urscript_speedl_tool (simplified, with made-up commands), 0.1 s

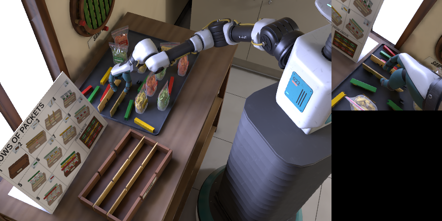R -185 1156 933, -5 97 -26, -97 1 23, 28, tips 15 25 124, 24 68 125, 6 68 125, -10 40 67, -22 39 60. Base. Camera 2044, 0 82 58, 100 0 0

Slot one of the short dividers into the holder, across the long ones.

speedl(in_tool([0.000, 0.001, 0.008, 0.00, 0.00, 0.00]), a=5)
rq_move(180)
set_thumb([0.000, 0.000, 0.000])
set_index([0.000, 0.000, 0.000])
set_middle([0.000, 0.000, 0.000])
set_ring([0.000, 0.000, 0.000])
set_little([0.000, 0.000, 0.000])
set_base([0.000, 0.000, 0.00])
